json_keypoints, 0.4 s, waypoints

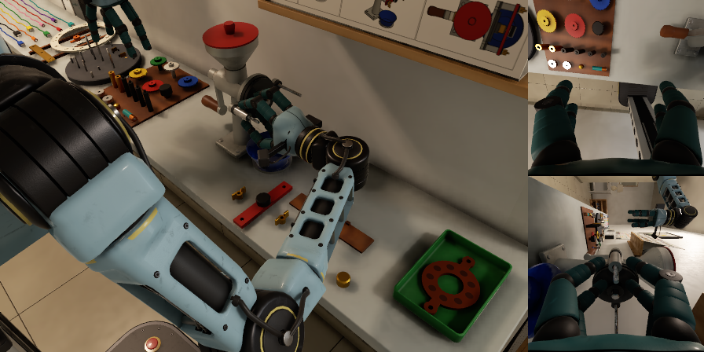R 455 -79 150, 12 99 0, 0 0 100, 26, tips 19 -22 131, 19 21 131, -19 21 131, -19 -21 130. L 417 253 223, 0 0 -100, 0 -100 0, 112, tips 19 66 131, 19 -66 131, -19 -66 131, -19 66 131. Base. Camera -2 -539 595, 52 51 -69, 64 -76 -8
{"right": {"points": [440.6, -198.3, 149.5, 454.9, -79.0, 126.9, 454.7, -79.2, 173.3], "thumb": [18.8, -21.6, 130.6], "index": [18.6, 21.0, 130.8], "middle": [-18.6, 21.4, 130.7], "ring": [-18.6, -20.9, 130.4]}, "left": {"points": [417.5, 253.0, 342.7, 417.2, 187.0, 222.8, 417.1, 318.7, 222.7], "thumb": [18.6, 66.1, 131.0], "index": [18.6, -66.1, 131.0], "middle": [-18.6, -66.1, 131.0], "ring": [-18.6, 66.1, 131.0]}, "base": [0.0, 0.0, 0.000]}

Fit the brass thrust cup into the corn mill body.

{"right": {"points": [439.2, -210.0, 149.0, 453.4, -90.7, 126.3, 453.2, -90.9, 172.9], "thumb": [18.8, -22.3, 130.7], "index": [18.6, 21.0, 130.7], "middle": [-18.6, 21.5, 130.6], "ring": [-18.6, -20.2, 130.3]}, "left": {"points": [417.3, 253.2, 342.7, 417.1, 187.3, 222.7, 417.0, 318.9, 222.6]}, "base": [0.0, 0.1, 0.000]}
